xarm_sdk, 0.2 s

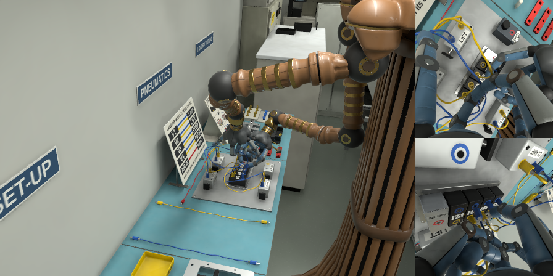R 479 -248 104, 39 63 -67, 35 57 74, 0, tips 0 29 136, 29 0 179, 0 -24 90, -30 0 179. L 529 -238 164, 0 -39 -92, -18 -91 38, 0, tips 0 7 163, 124 0 174, 1 -7 162, -116 0 177. Base. Camera 252 1447 1071, 22 -87 -44, -97 -26 2
right.set_servo_cartesian([478.9, -247.8, 104.2, 132.0, 0.2, 148.1])
right.set_gripper_position(0)
right.move_thumb(0.0, 29.0, 136.3)
right.move_index(29.5, 0.4, 178.5)
right.move_middle(0.0, -23.8, 90.4)
right.move_ring(-29.6, -0.1, 178.6)
left.set_servo_cartesian([528.8, -237.8, 163.7, 157.4, -3.9, -9.5])
left.set_gripper_position(0)
left.move_thumb(0.0, 6.8, 162.7)
left.move_index(124.2, 0.1, 174.1)
left.move_middle(0.8, -7.1, 162.3)
left.move_ring(-115.6, -0.2, 177.0)
base.move(0.0, 0.0, 0.0)

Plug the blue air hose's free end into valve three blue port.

right.set_servo_cartesian([472.6, -257.6, 112.9, 132.0, 0.2, 148.1])
right.move_thumb(0.0, 36.9, 118.6)
right.move_index(29.7, 0.4, 178.1)
right.move_middle(0.0, -22.2, 102.8)
right.move_ring(-29.8, -0.1, 178.6)
left.set_servo_cartesian([527.4, -241.1, 175.5, 157.4, -4.0, -9.5])
left.set_gripper_position(2)
left.move_thumb(0.0, -12.7, 143.6)
left.move_index(128.7, 0.1, 170.8)
left.move_middle(-0.1, 21.8, 132.6)
base.move(-0.1, 0.0, 0.0)
